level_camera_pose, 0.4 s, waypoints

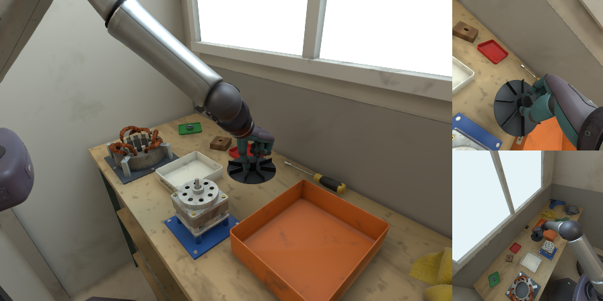R 50 387 578, -1 100 0, 69 1 73, 10, tips 16 30 124, 16 65 126, 7 45 63, -10 43 56, -22 41 51. Base. Camera 1360, -3 51 86, 100 5 0
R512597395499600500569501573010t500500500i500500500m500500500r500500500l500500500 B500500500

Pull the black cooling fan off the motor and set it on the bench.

R514613395500600500569500572000t502521493i503479493r500499501l501500500
